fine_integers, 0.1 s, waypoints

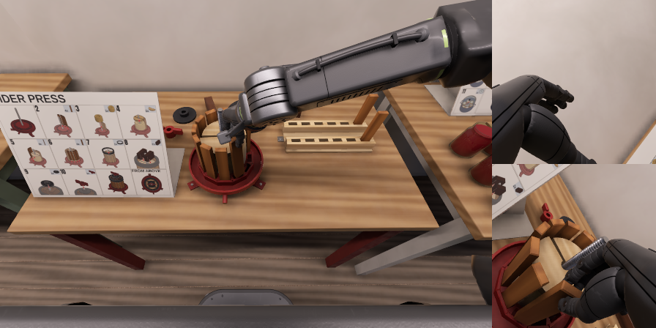R 457 25 212, 0 -1 -100, 86 51 0, 7, tips 12 29 105, 20 48 106, 5 50 105, -8 36 47, -18 35 43. L 450 405 419, 55 -27 -79, -71 34 -62, 81, tips 13 10 103, 18 -89 104, 3 -90 105, -11 -90 102, -24 -88 86. Base. Head 0 54. Camera 125 2 584, 58 0 -81, 0 -100 0
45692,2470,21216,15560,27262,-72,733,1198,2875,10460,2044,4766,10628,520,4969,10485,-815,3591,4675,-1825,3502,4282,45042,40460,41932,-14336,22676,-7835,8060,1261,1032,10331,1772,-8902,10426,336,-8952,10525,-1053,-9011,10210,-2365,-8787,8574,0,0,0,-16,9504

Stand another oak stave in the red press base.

45938,2655,21104,16624,26675,274,0,1423,4234,10000,1849,3910,10327,489,4476,10257,-832,3479,4787,-1765,3410,4366,45070,40393,41948,-14391,22694,-7843,8060,1261,1032,10331,1775,-8900,10427,336,-8950,10526,-1056,-9012,10209,-2367,-8786,8575,-14,-6,-4,99,9475
